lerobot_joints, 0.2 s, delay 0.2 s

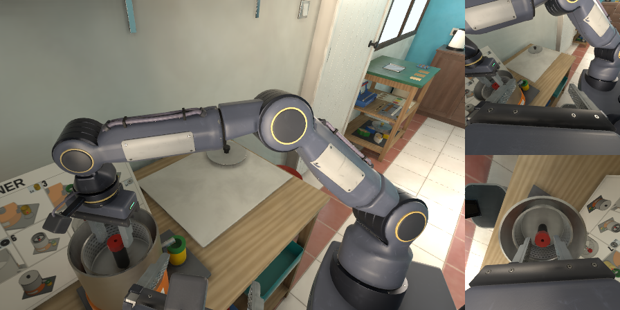R joints -26 60 -2 44 -16 85 112, 598 9 230, 0 0 -100, 99 11 0, 46. L joints 3 -2 -2 115 46 70 65, 364 104 368, 12 -88 -46, -99 -6 -14, 110. Torso joints 505. Base. Camera 303 266 689, 19 -79 -59, -96 -27 5
{"right_j1.pos": -26.5, "right_j2.pos": 59.8, "right_j3.pos": -2.3, "right_j4.pos": 44.1, "right_j5.pos": -15.8, "right_j6.pos": 85.1, "right_j7.pos": 111.7, "right_grip.pos": 41, "left_j1.pos": 3.0, "left_j2.pos": -2.3, "left_j3.pos": -2.0, "left_j4.pos": 114.7, "left_j5.pos": 45.6, "left_j6.pos": 70.0, "left_j7.pos": 64.9, "left_grip.pos": 100, "t1.pos": 504.9, "forward.pos": 0.0, "left.pos": 0.0, "turn_left.pos": 0.0}

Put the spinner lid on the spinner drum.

{"right_j1.pos": -23.3, "right_j2.pos": 51.0, "right_j3.pos": -3.5, "right_j4.pos": 49.2, "right_j5.pos": -14.4, "right_j6.pos": 86.9, "right_j7.pos": 111.9, "right_grip.pos": 41, "left_j1.pos": 3.0, "left_j2.pos": -2.3, "left_j3.pos": -1.9, "left_j4.pos": 114.7, "left_j5.pos": 45.6, "left_j6.pos": 70.0, "left_j7.pos": 65.0, "left_grip.pos": 100, "t1.pos": 504.9, "forward.pos": 0.0, "left.pos": 0.0, "turn_left.pos": 0.0}
